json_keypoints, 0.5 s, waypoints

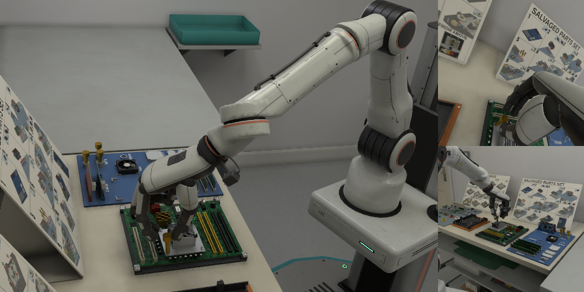R 707 -41 78, -1 0 -100, 77 -64 -1, 24, tips 22 42 177, 34 88 178, 9 88 178, -14 57 94, -30 56 84. Base. Camera 1210 690 791, -56 -66 -49, -80 60 11
{"arm": {"points": [708.1, -41.9, 198.4, 690.4, -27.1, 78.6, 724.4, -55.6, 78.2], "thumb": [21.8, 42.3, 177.2], "index": [33.5, 87.8, 177.8], "middle": [8.7, 88.1, 177.7], "ring": [-13.8, 57.3, 93.8], "little": [-30.1, 55.5, 84.4]}, "base": [0.0, 0.0, 0.000]}

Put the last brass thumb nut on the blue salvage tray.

{"arm": {"points": [699.6, -31.9, 198.0, 683.4, -18.5, 78.1, 714.7, -44.6, 77.9], "thumb": [21.3, 45.6, 176.0], "index": [33.5, 87.9, 177.8], "middle": [8.8, 88.6, 177.4], "ring": [-13.9, 57.7, 93.1], "little": [-30.5, 55.3, 84.3]}, "base": [0.0, -0.1, -0.001]}
